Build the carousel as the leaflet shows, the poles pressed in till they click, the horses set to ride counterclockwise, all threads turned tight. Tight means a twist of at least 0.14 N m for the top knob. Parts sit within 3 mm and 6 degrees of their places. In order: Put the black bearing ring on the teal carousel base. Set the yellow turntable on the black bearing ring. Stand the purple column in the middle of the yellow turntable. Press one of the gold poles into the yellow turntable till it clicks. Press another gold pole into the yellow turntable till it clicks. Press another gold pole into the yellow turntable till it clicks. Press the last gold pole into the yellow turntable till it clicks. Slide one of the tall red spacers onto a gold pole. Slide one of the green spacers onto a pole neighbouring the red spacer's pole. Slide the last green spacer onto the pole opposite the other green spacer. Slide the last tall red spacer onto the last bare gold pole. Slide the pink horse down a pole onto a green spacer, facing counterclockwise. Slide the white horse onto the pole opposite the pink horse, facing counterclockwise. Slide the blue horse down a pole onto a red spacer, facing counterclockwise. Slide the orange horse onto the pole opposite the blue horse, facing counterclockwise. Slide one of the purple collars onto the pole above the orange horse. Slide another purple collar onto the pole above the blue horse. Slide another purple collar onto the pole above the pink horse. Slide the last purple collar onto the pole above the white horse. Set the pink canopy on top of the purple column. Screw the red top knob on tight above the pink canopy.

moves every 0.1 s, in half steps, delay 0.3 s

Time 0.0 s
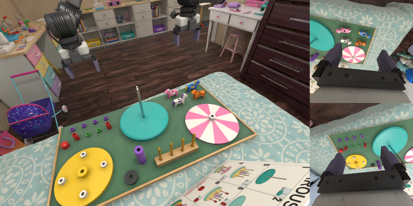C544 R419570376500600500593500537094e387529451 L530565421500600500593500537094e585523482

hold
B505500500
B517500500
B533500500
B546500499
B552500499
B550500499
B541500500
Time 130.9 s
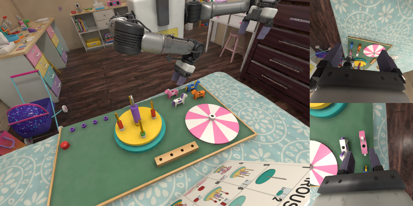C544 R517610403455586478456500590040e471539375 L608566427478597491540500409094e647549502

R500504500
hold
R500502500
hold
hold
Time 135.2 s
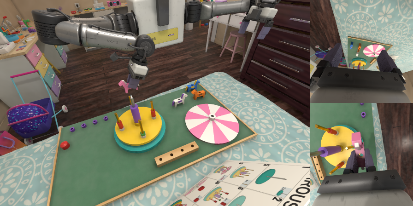C544 R463590375455587481462500593020e406527382 L607566427478597491540500409094e647549502

R500500484
R498502467500502502500
R496504458
R498504458
R498502467500500500500
R498502477
R500504485
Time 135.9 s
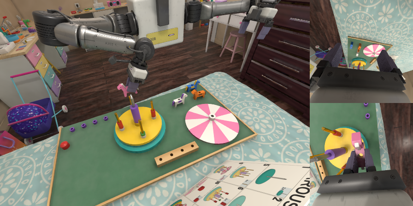C544 R462591367454587482463500593020e406528382 L607566426478597491540500409094e647549502

R500504494
R500504498
R500506500
R500510500
R500514500
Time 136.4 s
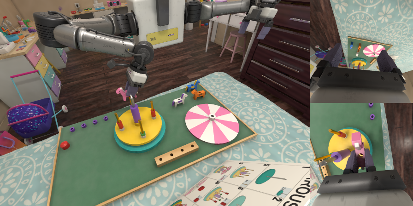C544 R462592364454587482463500593020e406529382 L607566427478597491540500409094e647549502

R500516500
R500516500e505500497
R500526500
R500540500
R500556502
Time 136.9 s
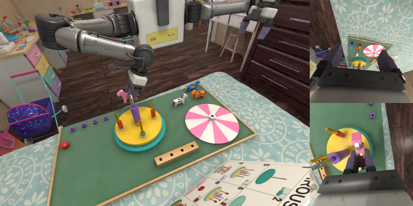C544 R462595364453587482463500593020e406530381 L607566427478597491540500409094e647549502

R500562500
R500552500
R500538500
R500524500
R500514500
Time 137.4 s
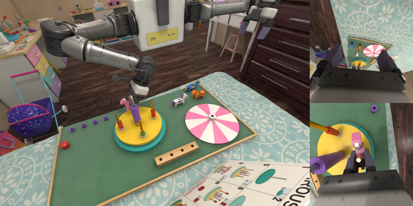C544 R462608364453587482463500593020e409535379 L607566427478597491540500409094e647549502

R502506500
hold
R500500500
hold
hold
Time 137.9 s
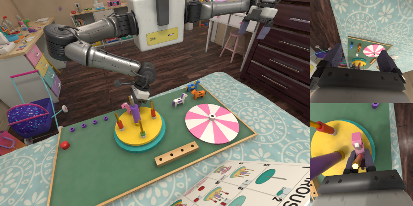C544 R462613364454587482463500593020e410539378 L607566427478597491540500409094e647549502

hold
R500500500500500500511
hold
hold
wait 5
R508496502500500500507
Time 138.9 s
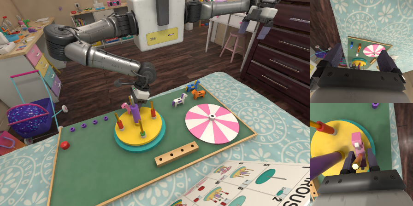C544 R462613364454587482463500593031e410539378 L607566427478597491540500409094e647549502

R522490510
R545482518e540486488
R568476526e562482483
R585480530500498500500e582486480
R592490534
R594498535502498500503
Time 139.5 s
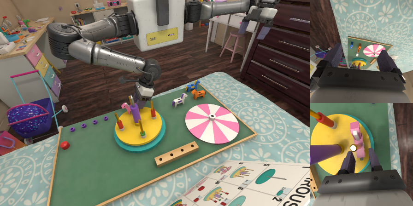C544 R471610367454587482463500593038e418536375 L607566427478597491540500409094e647549502

R594502535
R594502535500498500500
R594502535e599504501
R594502535500498500500
R594500535500496498500
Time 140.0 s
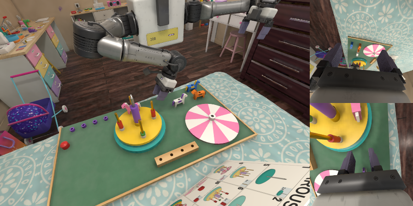C544 R497609376453586481461499592041e444537371 L607566426478597491540500409094e647549502

R587502533
R572504527
R551508519
R531512510
R515512504
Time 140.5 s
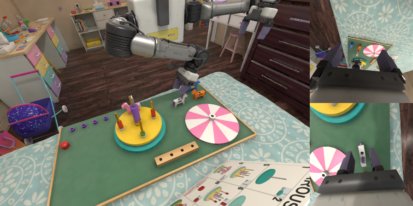C544 R519609384454587480460499592041e465539373 L608566427478597491540500409094e647549502

R506508501
R500506500
hold
R500502500
hold
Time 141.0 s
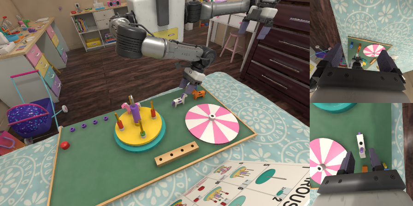C544 R525612387454587480460499592041e473543375 L607566427478597491540500409094e647549502

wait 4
R489512495500498502500
R476524490e485506494
R470534486e477512492
R472540487e481518493
R481546493e490524498
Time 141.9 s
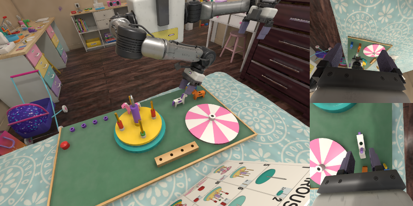C544 R524614386454586480459499591041e471544375 L608566427478597491540500409094e647549502

R493544496498500500488
R500536500
R502518500
R500510500
hold
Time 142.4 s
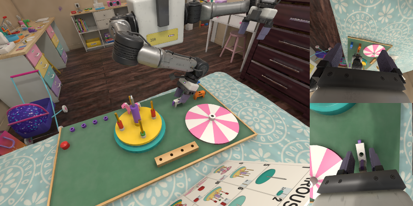C544 R519625384454586479459500591041e469549374 L607566427478597491540500409094e647550501

hold
R500500500500500498480
hold
R500502500
hold
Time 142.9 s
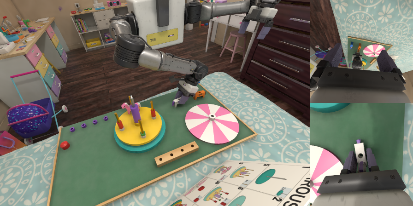C544 R519627384454586479459500591025e469550374 L607566426478597491540500409094e647550502

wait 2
R499484496
R499464487
R495454462
R490456435
R484454417500502502500
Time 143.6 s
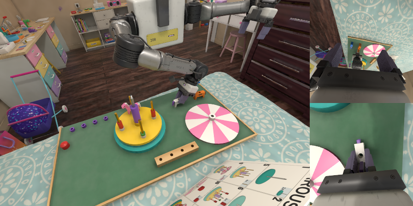C544 R519624383455587479459500591020e468548374 L608566427478597491540500409094e647550502

R480450410
R469446412500502500500e462466496
R457446419e451460498
R446444430500502500500
R434442442
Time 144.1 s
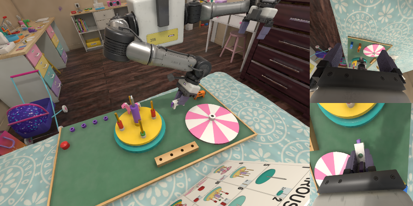C544 R516613366454586480460500592020e461542373 L607566426478597490540500409094e647550502

R425444454
R418446465500502500500
R422452474
R433462481500502502500e442478510
R452480486e461484508
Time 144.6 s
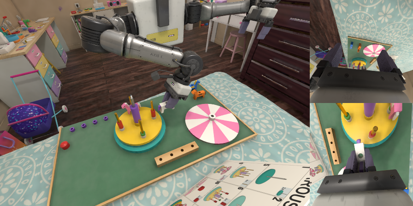C544 R498596347454587481461500592020e440531373 L608566426478597490540500409094e647550502

R471494491e474492506
R486502497
R494504499
hold
R500504500
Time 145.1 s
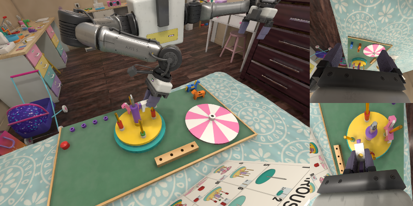C544 R484589343453586481462500593020e430528375 L607566427478597490540500409094e647550502

hold
hold
hold
hold
hold
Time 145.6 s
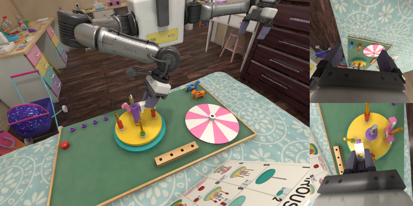C544 R483590343453586481462500593020e430528375 L607566427478597491540500409094e647550502

R495500488
R488502476
R484502467
R481502462
R481502462
R481504462
R484504467
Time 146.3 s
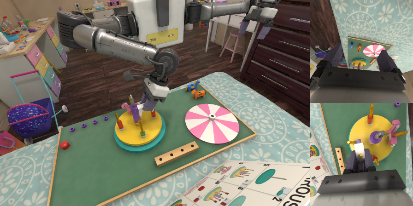C544 R481591339453586482462499593020e429529374 L607566427478597491540500409094e647550502

R488502476
R493502486
R496504493
R499504498
R500506500500500498500
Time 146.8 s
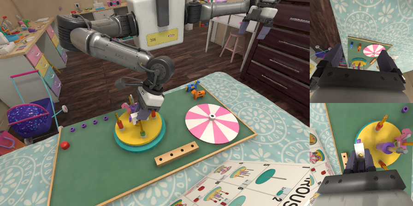C544 R476591329453586481462500593020e428531374 L607566426478597491540500409094e647550502

R500510500
R500512500
R500514500
R502518500
R500528500
